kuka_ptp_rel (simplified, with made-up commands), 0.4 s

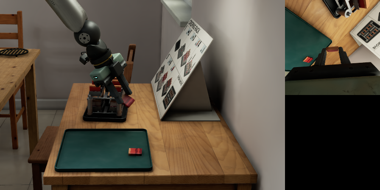R joints 16 32 13 112 6 9 30, 621 -22 124, 48 9 -87, 57 73 38, 37. Torso joints 582. Base. Camera 600 -1338 564, 6 95 -31, 100 -5 2

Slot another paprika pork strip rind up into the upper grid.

PTP_REL {A1 -1.12, A2 -2.87, A3 2.64, A4 -1.53, A5 8.50, A6 12.03, A7 8.76}
GRIP(35.5)
